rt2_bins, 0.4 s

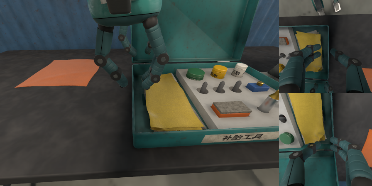R 502 -194 127, -3 -7 -100, 44 90 -8, 24, tips 0 -22 145, 12 20 146, -12 20 147. L 356 -111 127, -4 -8 -100, 45 89 -8, 25, tips 0 22 146, 12 -20 147, -12 -20 147. Base. Head -26 37. Camera 186 -38 234, 72 -35 -61, -43 -90 0

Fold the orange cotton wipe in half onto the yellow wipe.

0 128 128 128 128 128 128 206 128 128 128 128 128 128 128 128 128 128 128 128 128 128 128 205 128 128 128 128 128 128 128 128 128 144 172 113 128 128
